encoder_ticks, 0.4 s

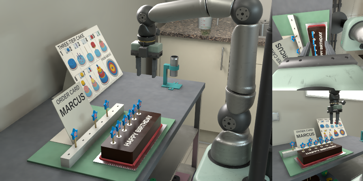R joints 11 -6 3 111 0 75 -98, 390 -47 1127, 0 0 -100, -100 0 0, 50. Torso joints 473. Camera -115 1374 1688, 33 -86 -39, -93 -36 0
2168,1975,2078,3311,2053,2906,934,50,473

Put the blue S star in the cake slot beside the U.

done
